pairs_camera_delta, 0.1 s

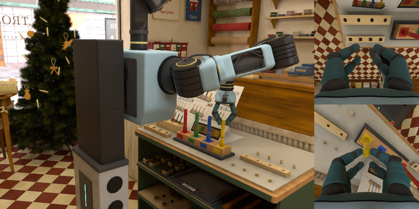R 280 69 1150, -2 97 23, -96 -8 26, 14, tips 18 -15 131, 19 15 131, -19 14 131, -19 -14 131. L 15 -33 1407, -1 98 22, 61 18 -77, 30, tips 18 23 131, 19 -23 131, -19 -23 131, -19 23 131. Base. Camera 481, 1 -97 -23

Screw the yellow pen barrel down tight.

R: position x=+1 y=+1 z=+0 rotation rx=-0.1 ry=+3.5 rz=+0.5 grip=-14 thumb thumb_x=+0 thumb_y=+10 thumb_z=-5 index index_x=+0 index_y=-18 index_z=-8 middle middle_x=+0 middle_y=-16 middle_z=-8 ring ring_x=+0 ring_y=+17 ring_z=-8 | L: position x=+0 y=+0 z=+0 grip=-1 thumb thumb_x=+0 thumb_y=+1 thumb_z=+0 index index_x=+0 index_y=+0 index_z=+0 middle middle_x=+0 middle_y=+0 middle_z=+0 ring ring_x=+0 ring_y=+0 ring_z=+0
